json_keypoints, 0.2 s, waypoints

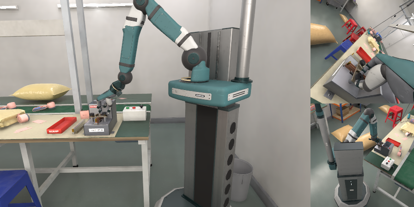R 332 -395 115, -3 -15 -99, 67 -74 9, 8, tips 15 31 124, 15 64 126, 6 44 68. Base. Camera 787 542 419, -64 -72 -25, -74 67 -2
{"arm": {"points": [336.4, -376.2, 233.3, 323.0, -384.3, 113.5, 341.7, -404.9, 116.0], "thumb": [14.9, 30.8, 124.1], "index": [14.9, 63.6, 125.8], "middle": [6.3, 43.9, 68.5]}, "base": [0.0, 0.0, 0.000]}

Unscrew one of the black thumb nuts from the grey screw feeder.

{"arm": {"points": [336.5, -375.3, 235.2, 325.6, -386.2, 115.8, 339.0, -401.0, 117.6], "thumb": [17.1, 53.0, 116.5], "index": [19.1, 38.8, 116.5], "middle": [6.3, 43.9, 65.5]}}
